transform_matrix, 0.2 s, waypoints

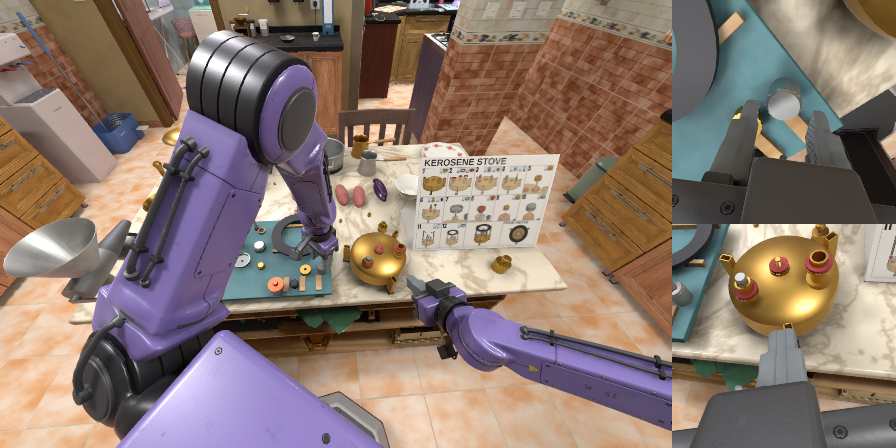R 451 25 163, 53 63 -57, 77 -64 0, 0. L 425 276 100, 0 0 -100, -26 -97 0, 41. Base. Head 31 49. Camera 117 40 701, 56 34 -75, 51 -86 0
right matrix: 0.367 0.765 0.528 0.451 0.440 -0.643 0.627 0.025 0.820 0.002 -0.573 0.163; gripper: 0.000
left matrix: 0.967 -0.256 -0.001 0.425 -0.256 -0.967 0.002 0.276 -0.002 -0.001 -1.000 0.100; gripper: 0.041
base: 0.000 0.000 0.000
head: 0.541 0.855

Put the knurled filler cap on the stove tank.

right matrix: 0.372 0.765 0.526 0.451 0.441 -0.644 0.625 0.025 0.816 -0.001 -0.577 0.164
left matrix: 0.966 -0.260 0.002 0.425 -0.260 -0.966 -0.003 0.276 0.003 0.002 -1.000 0.080
head: 0.539 0.855
